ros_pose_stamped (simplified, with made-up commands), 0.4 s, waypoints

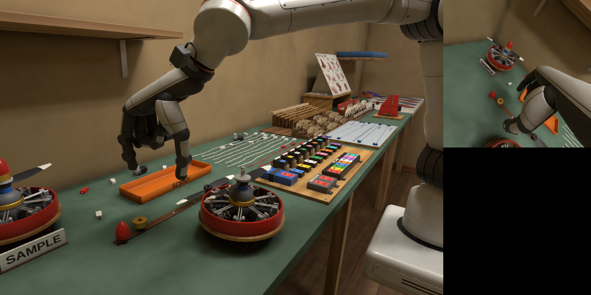R 529 491 136, 0 0 -100, 97 25 0, 62, tips 22 10 177, 22 123 178, 9 62 105, -14 57 94, -30 55 84. Base. Camera 111 821 334, 59 -76 -29, -79 -62 1
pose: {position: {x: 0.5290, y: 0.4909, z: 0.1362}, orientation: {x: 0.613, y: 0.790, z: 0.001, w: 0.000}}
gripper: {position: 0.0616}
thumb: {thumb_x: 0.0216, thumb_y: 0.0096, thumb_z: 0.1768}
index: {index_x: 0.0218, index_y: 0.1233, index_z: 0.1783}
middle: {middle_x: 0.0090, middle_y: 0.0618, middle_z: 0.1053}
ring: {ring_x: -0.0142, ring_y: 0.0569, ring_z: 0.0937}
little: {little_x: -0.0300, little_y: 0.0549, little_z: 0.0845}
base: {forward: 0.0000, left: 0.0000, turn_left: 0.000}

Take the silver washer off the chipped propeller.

pose: {position: {x: 0.4562, y: 0.4221, z: 0.1455}, orientation: {x: 0.613, y: 0.790, z: -0.004, w: 0.000}}
gripper: {position: 0.0365}
thumb: {thumb_x: 0.0216, thumb_y: 0.0263, thumb_z: 0.1660}
index: {index_x: 0.0226, index_y: 0.1035, index_z: 0.1614}
middle: {middle_x: 0.0090, middle_y: 0.0618, middle_z: 0.1052}
ring: {ring_x: -0.0144, ring_y: 0.0568, ring_z: 0.0930}
little: {little_x: -0.0303, little_y: 0.0553, little_z: 0.0839}
